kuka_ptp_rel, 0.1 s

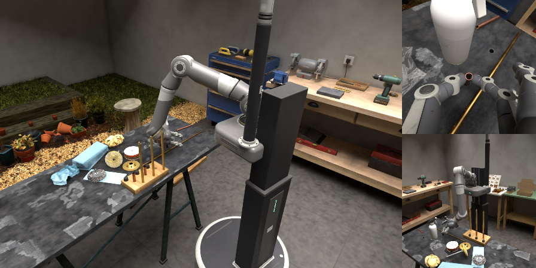R joints -29 65 10 100 -104 65 -136, 598 160 54, 48 -55 -68, -68 -73 11, 8, tips 0 -18 175, 30 94 177, 0 14 177, -30 95 176. Torso joints 894. Base. Camera -718 991 1024, 66 -56 -51, -64 -77 3

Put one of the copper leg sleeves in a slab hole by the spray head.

PTP_REL {A1 0.37, A2 0.48, A3 0.39, A4 -0.18, A5 -0.85, A6 0.36, A7 0.49}
GRIP(0.0)
SET_thumb({thumb_x 0.0, thumb_y -0.8, thumb_z 1.3})
SET_middle({middle_x 0.0, middle_y 2.0, middle_z 1.1})
